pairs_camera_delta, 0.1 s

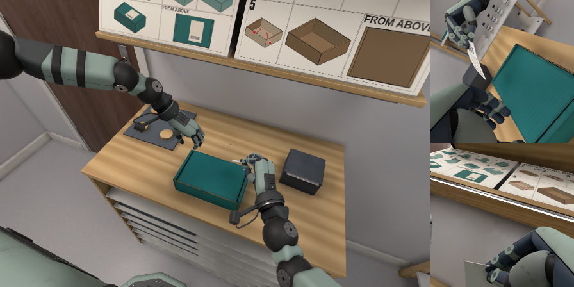R 81 50 573, -38 -25 89, 28 -95 -14, 0, tips 12 34 103, 20 40 105, 5 42 105, -9 35 47. L -84 1 674, 1 57 82, -93 -29 21, 33, tips 12 -17 104, 17 -62 105, 4 -63 105, -10 -63 102. Base. Camera 645, 2 -66 -75

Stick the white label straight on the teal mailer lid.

R: position x=-45 y=-13 z=+11 rotation rx=+0.2 ry=-0.5 rz=-0.6 thumb thumb_x=+7 thumb_y=+35 thumb_z=-23 index index_x=-7 index_y=-20 index_z=-12 middle middle_x=-2 middle_y=-18 middle_z=-13 ring ring_x=+0 ring_y=+0 ring_z=+0 | L: position x=+0 y=+0 z=+0 grip=+1 thumb thumb_x=+0 thumb_y=+0 thumb_z=+0 index index_x=+0 index_y=+1 index_z=+0 middle middle_x=+0 middle_y=+0 middle_z=-1 ring ring_x=+0 ring_y=+0 ring_z=+0 | base forward=+0 left=+0 turn_left=+0.0
